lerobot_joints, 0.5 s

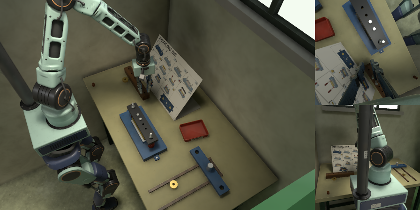R joints -40 25 -44 121 25 43 -95, 427 12 170, -1 -1 -100, -96 27 0, 25. Torso joints 414. Base. Camera 88 -711 1099, 30 52 -80, 88 -48 2
{"j1.pos": -40.0, "j2.pos": 25.1, "j3.pos": -44.5, "j4.pos": 121.4, "j5.pos": 25.2, "j6.pos": 43.2, "j7.pos": -95.1, "grip.pos": 18, "t1.pos": 414.4, "forward.pos": 0.0, "left.pos": 0.0, "turn_left.pos": 0.0}

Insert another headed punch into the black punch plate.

{"j1.pos": -48.2, "j2.pos": 32.9, "j3.pos": -39.9, "j4.pos": 112.7, "j5.pos": 29.9, "j6.pos": 44.9, "j7.pos": -83.9, "grip.pos": 18, "t1.pos": 415.0, "forward.pos": 0.0, "left.pos": 0.0, "turn_left.pos": 0.0}
